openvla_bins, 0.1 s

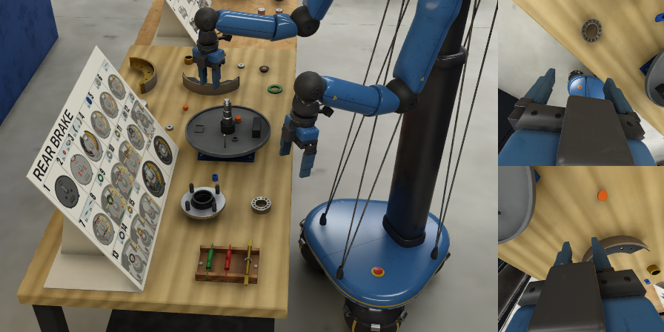R -128 -274 2072, 1 78 63, -86 -32 41, 39. L 121 -12 1668, -12 81 57, -46 -55 70, 94. Base. Camera 2038, -1 -78 -63

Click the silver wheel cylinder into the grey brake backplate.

128 128 128 128 128 128 107 128 128 128 128 128 128 255 129 117 132
